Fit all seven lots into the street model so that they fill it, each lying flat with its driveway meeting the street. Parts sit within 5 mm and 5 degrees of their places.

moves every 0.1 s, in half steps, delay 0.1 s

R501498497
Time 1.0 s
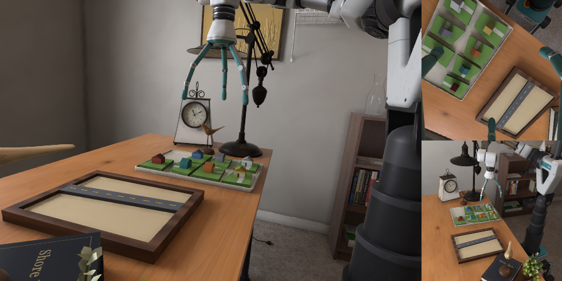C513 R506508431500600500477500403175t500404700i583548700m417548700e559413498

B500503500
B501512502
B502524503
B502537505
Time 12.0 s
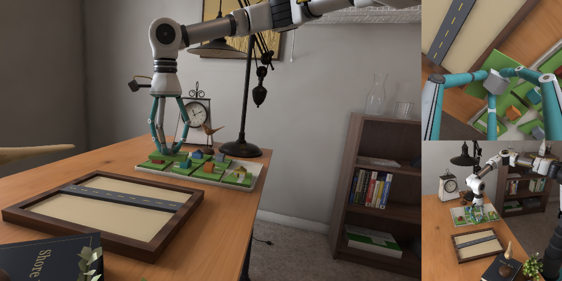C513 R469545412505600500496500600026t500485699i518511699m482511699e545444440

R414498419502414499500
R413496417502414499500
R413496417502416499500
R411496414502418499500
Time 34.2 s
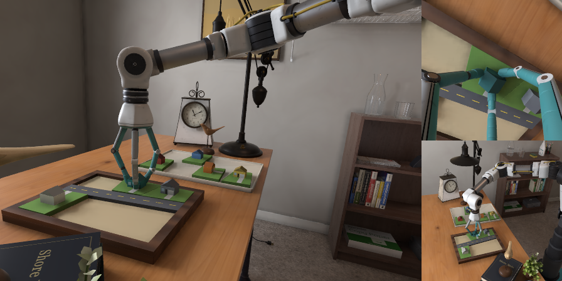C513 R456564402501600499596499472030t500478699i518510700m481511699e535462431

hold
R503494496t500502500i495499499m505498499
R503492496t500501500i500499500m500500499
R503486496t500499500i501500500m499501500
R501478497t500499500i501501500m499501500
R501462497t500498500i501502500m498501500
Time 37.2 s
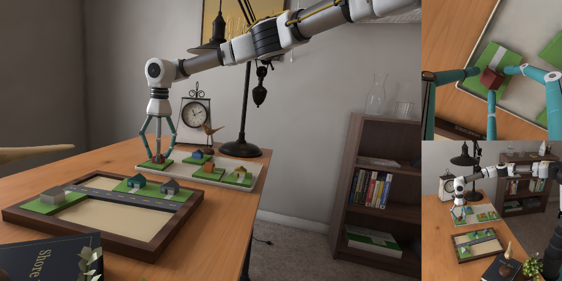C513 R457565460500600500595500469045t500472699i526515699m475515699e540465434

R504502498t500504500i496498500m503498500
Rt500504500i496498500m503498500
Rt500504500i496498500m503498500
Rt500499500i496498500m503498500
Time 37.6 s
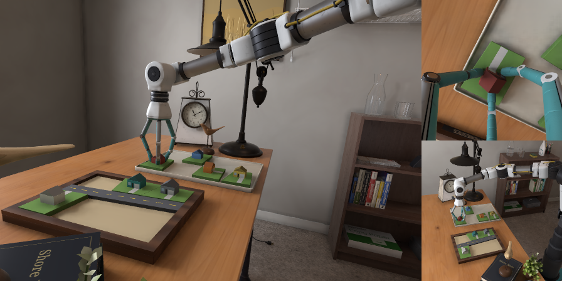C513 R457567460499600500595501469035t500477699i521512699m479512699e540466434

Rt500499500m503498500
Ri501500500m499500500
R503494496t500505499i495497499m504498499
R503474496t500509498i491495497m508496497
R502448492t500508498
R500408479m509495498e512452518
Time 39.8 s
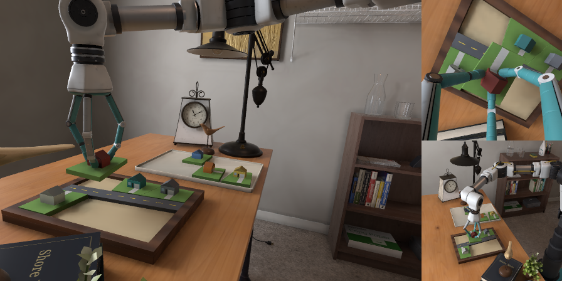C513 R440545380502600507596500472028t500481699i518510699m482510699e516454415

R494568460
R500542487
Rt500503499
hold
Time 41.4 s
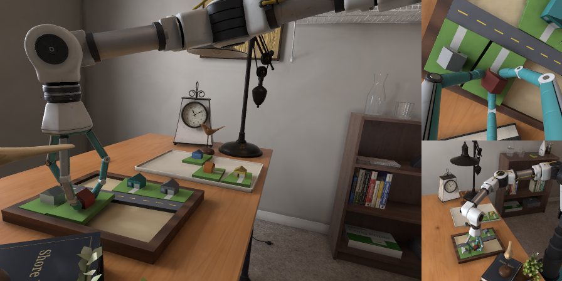C513 R437562370506600506596496472028t500481699i518511699m482511699e510464403

R499502503490500503500
R496506505490500503500
R494506506490500503500
hold
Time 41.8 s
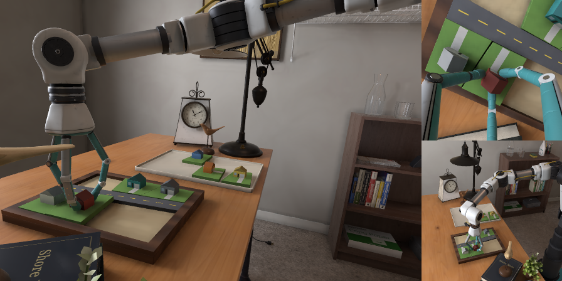C513 R436563370505600502596496472028t500481699i518511699m482511699e511465405

R500502500
hold
hold
hold
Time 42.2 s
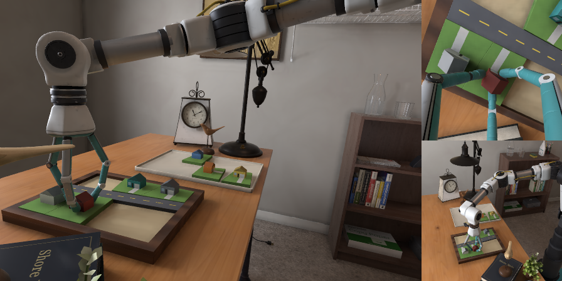C513 R436564370504600500596496472028t500482699i518512699m482512699e511466405

R501496497t500501500i493498498m508498498
R501492497i498499500m503499500
R501488497t500499500i501500500m499500500
R502480499t500499500i501501500m499501500
R502462499t500498500i501501500m498501500
R504444500t500497500i502502500
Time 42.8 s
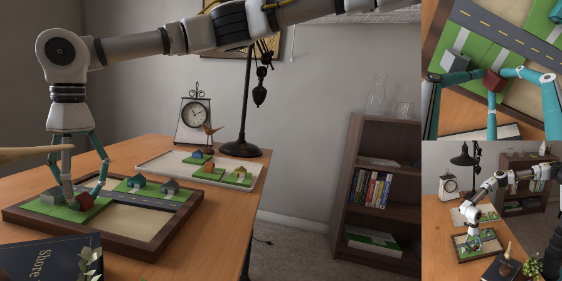C513 R436561370504600500596496472032t500480699i520513699m480513699e512465406

R511434503t500492500i505503500m495503500
R523434513t500487500i510505500m490505500
R555442539t500488500
R590452567500500500500
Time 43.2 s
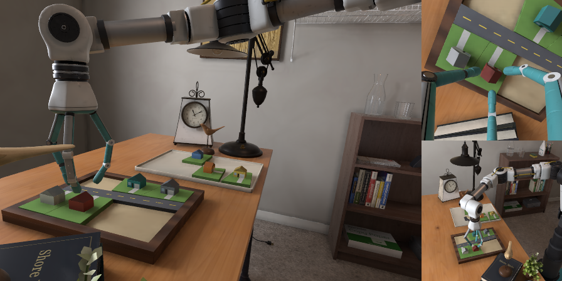C513 R438552372504600500596496472050t500469699i527516699m473516700e513460409

R618470589
R629484597498502501500i501500500
R629494597
R628498595500502500500e626484592
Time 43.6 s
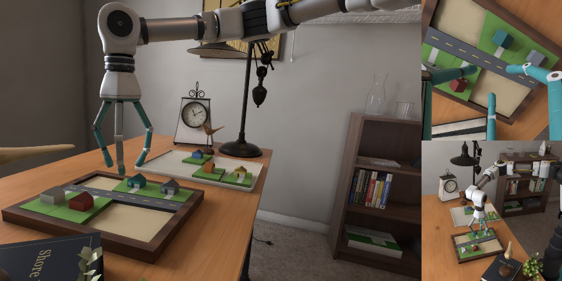C513 R457547387502600500596498472058t500465699i531518699m469518699e529456428

R629498594
R629498594500502500500
R629498594
R630500596500502500500
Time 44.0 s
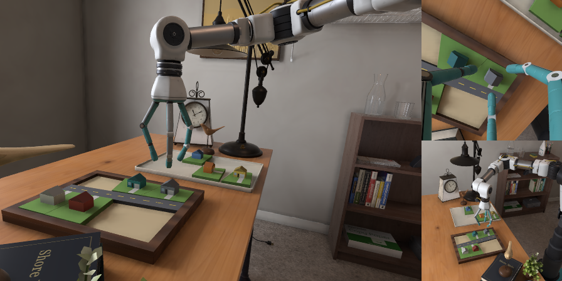C513 R482547406501600499596499471058t500465699i531518699m469518699e558453445

R629498597
R629498597501502502500
R628498595
R630500594
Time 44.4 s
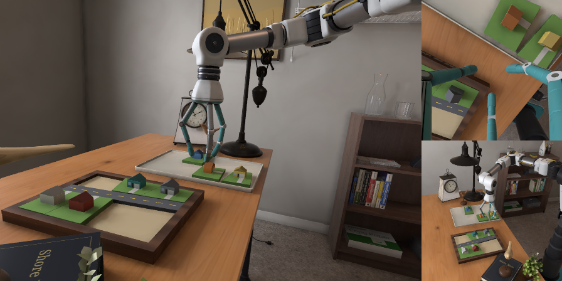C513 R501548421500600500595500470058t500465699i531518699m469518699e578451450

R627510593
R619526586500502500500
R589542566
R555550539
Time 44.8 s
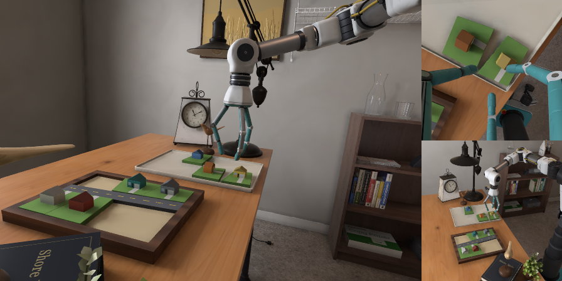C513 R523550437499600500595500469058t500465699i531518699m469518699e604448450

R522538516
hold
R502502499
hold
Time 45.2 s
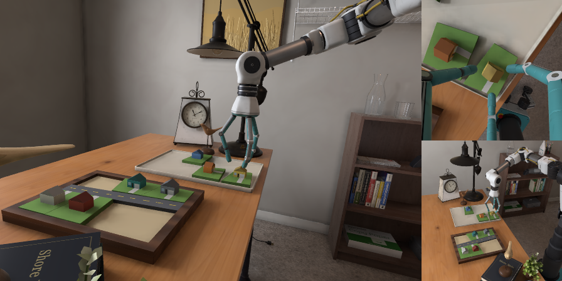C513 R527557441500600500595500469058t500465699i531518699m469518699e608447450

hold
R503512496t500502500i498499500m502498500
R503528496502500499500t500504500i496498500m504497500
R503542496
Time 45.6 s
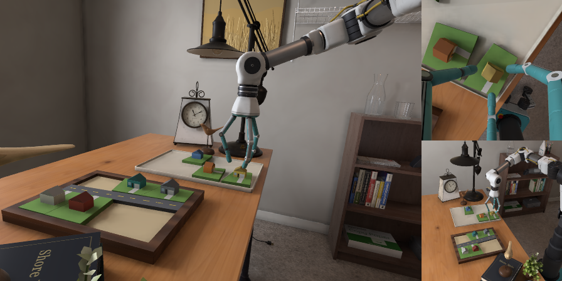C513 R528558440500600500595500469056t500466699i530517699m470517700e608447450

R501546497t500504500i496498500m505498500
R501536497t500504500i496497500m505498500
R503524496t500504500i496497500m504498500
R503512496t500504500i496498500m504497500
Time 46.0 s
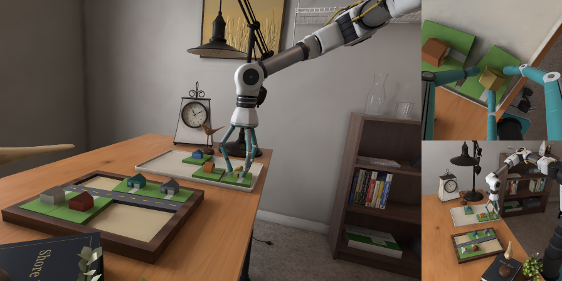C513 R528566440500600500595500469042t500472699i524514699m477514699e604448450

Rt500504500i496498500m504497500
Rt500504500i496498500m504497500
Rt500504500i496498500m504498500
Rt500504500i496498500m504498500
Rt500499500i500500499m505498500
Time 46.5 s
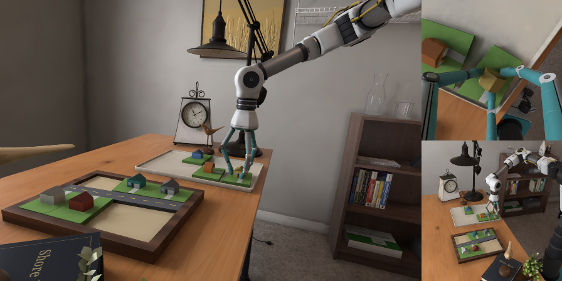C513 R528567440500600500595500469032t500477699i520511700m481511700e604448450

Rt500503499i495497498m505497498
R501494497t500507498i490494497m509495497
R501476497t500506498i492496498m506496497
R497448495500498500500t500504499i494497498m505498498
R490410485500492500500
R479386473500482500500m506498499
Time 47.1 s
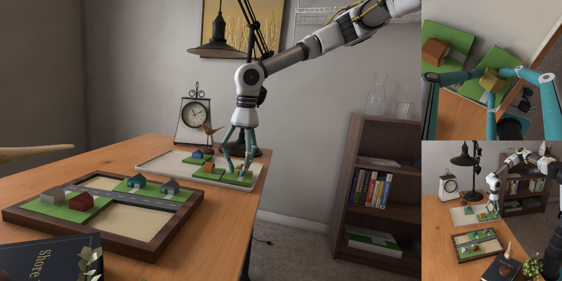C513 R528564440500600500595500469030t500478698i519510699m482510699e605448450

R461390453500460500500i493497498m507497498
R446414436497438499500t500504499i492497498m508497498
R435450424497422499500t500505499i491496498m509496497
R429476422497416499500
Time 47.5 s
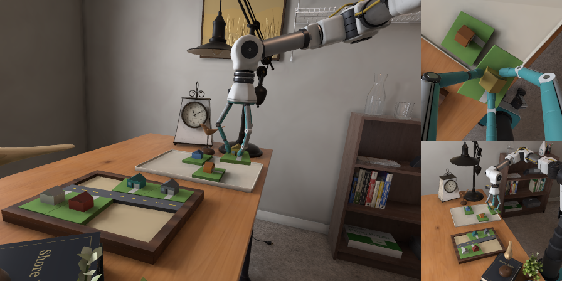C513 R522546434500600500599500489030t500478699i519510699m482510699e605447450

R432492423497414499500e412514506
R435496426497412499500e410510501
R439496428497410499500e412504497
R441496432499410498500m509497498
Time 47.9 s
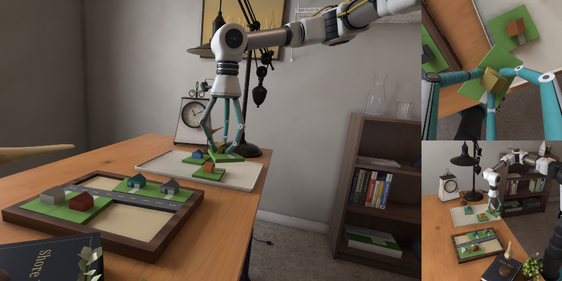C513 R510543421501600498592500539029t500479699i519510699m482510699e590449451

R444496433499410498500
R445498434497410499500
R445498434497410499500
R446498436499410498500
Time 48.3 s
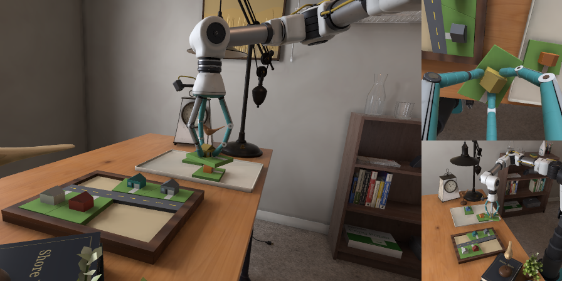C513 R499543409503600498558499581029t500479699i519510699m482510699e574450450

R445496434499410498500
R445496434500410500500
R445496434500410500500t500504499i490497497e417500467
R445498434500410500500
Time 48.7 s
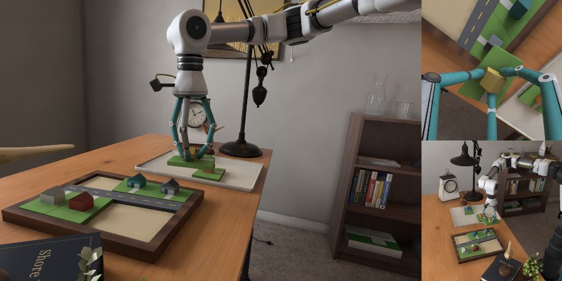C513 R489543399505600500507500600029t500479699i519510699m482510699e559452445

R441498432501410497500
R440498430501410497500
R438496426502410499500
R437496425502412499500
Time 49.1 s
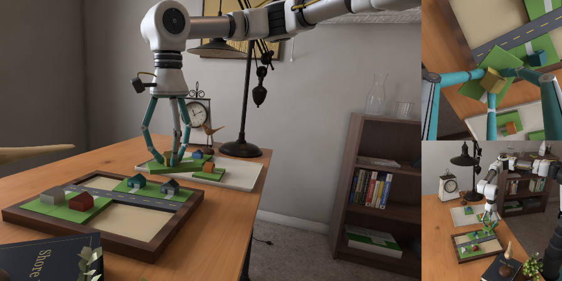C513 R479544388506600503455500589029t500479699i519511699m482510699e543452438

R434500419502414499500i491497498m510497497
R431508417502416499500
R432536419500426500500
R440562426501440502500
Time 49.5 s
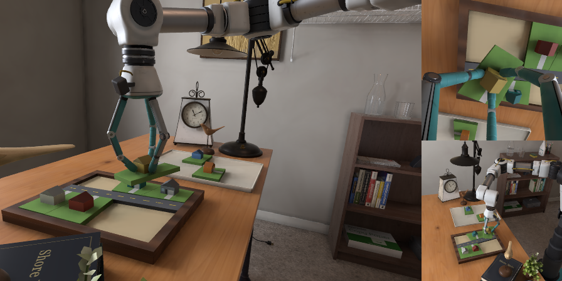C513 R467544375504600506416500554029t500479699i519511699m482510699e529453428

R459576449501462502500
R479570473e476532468
R494544489e490518485
hold
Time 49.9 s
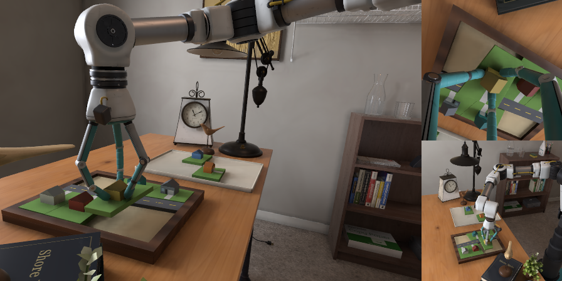C513 R458556365503600508404500529029t500479699i519511699m482510699e519459418

hold
hold
R502496499
R502496499500500500500
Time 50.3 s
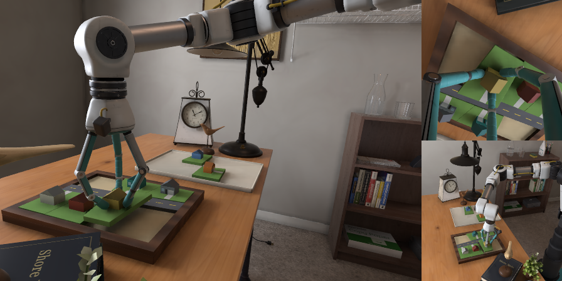C513 R458559365502600508404500529029t500479699i519511699m482510699e519460417

hold
R502498499501498502500
R502500499502496504500
R503504501503496505500t500503500i489497497m511497497
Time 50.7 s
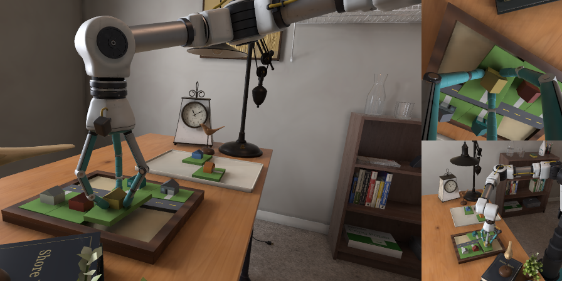C513 R458559365502600508404499528029t500479699i519511699m482510699e519460417

R503510501
R502514499
R502514495i490497497m510497497
R499508494
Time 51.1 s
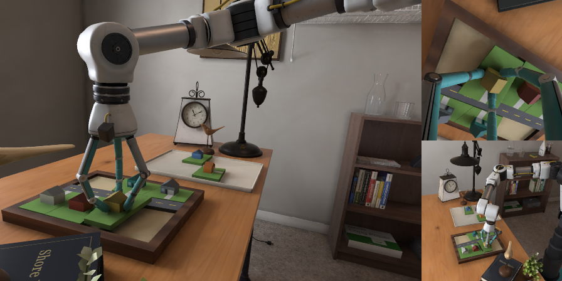C513 R458561365500600509404497527029t500479699i519511699m482510699e519460417

R499504494498500501500
R499504498495500503500
R498504501492500502500
R497504504490500503500
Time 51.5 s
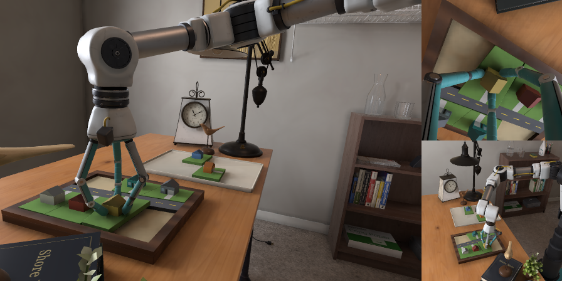C513 R457563365499600506404497527029t500479699i519511699m482510699e520462418

R494504506490500503500
R496504505492500502500
R499504503
R500502500498500501500i491497498
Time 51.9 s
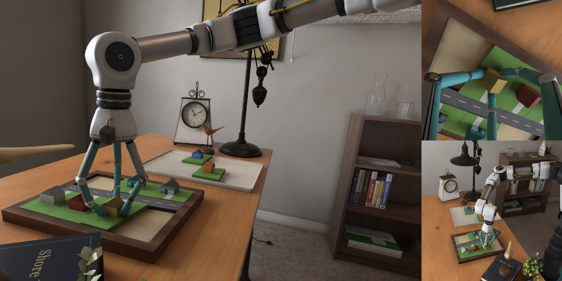C513 R456564366498600502404498527029t500479699i519511699m482510699e522463420

Rt500503499
Ri490497498
R501498497i489497497m511497497
hold
Rt500503499i490498498m510498497
Rt500502500i495499499m505499499
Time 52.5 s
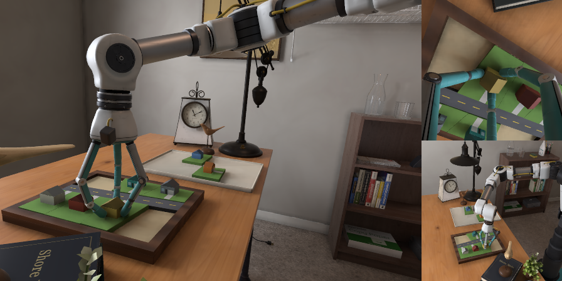C513 R456564366498600501404497527029t500479699i519511699m482510699e522463420

R501494497t500500501i500500501m501500500
R501490497t500499500i501500500m499500500
R501484497t500498500i501501500m499501500
R502472499t500498499i502501499m498501499
